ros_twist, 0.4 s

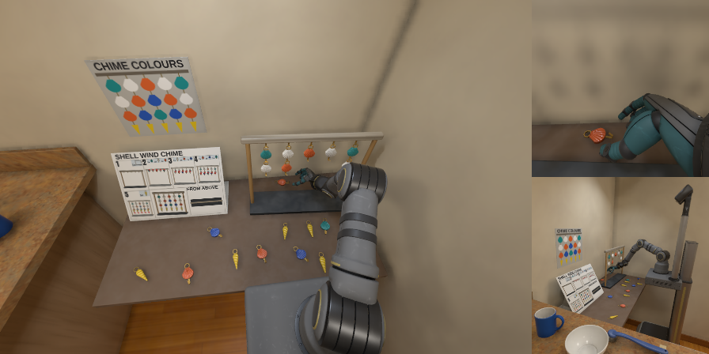R 629 -62 91, 30 66 -69, 92 -38 3, 33, tips 13 8 104, 13 70 105, 5 36 62. Base. Head -7 49. Camera 18 149 820, 66 -8 -75, -12 -99 0

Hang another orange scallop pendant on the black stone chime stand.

twist: {linear: {x: 0.091, y: 0.058, z: -0.066}, angular: {x: -0.27, y: 0.16, z: 0.39}}
gripper: {position: 0.033}
thumb: {thumb_x: 0.000, thumb_y: 0.000, thumb_z: 0.000}
index: {index_x: 0.000, index_y: 0.000, index_z: 0.000}
middle: {middle_x: 0.000, middle_y: 0.000, middle_z: 0.000}
cmd_vel: {linear: {x: 0.000, y: 0.000}, angular: {z: 0.000}}
head: {pan: 0.00, tilt: 0.00}
